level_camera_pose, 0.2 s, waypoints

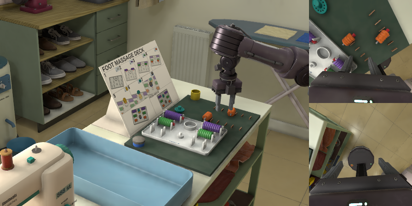R 759 761 1717, 0 100 0, 100 0 9, 110. L 324 806 1627, 0 100 -1, 97 0 26, 47. Base. Camera 897, 2 44 90, 100 -5 0
R690690679500600500600500509110 L581701657500600499597500526047 B500500500

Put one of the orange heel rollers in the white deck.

L584701661500600500598500518047
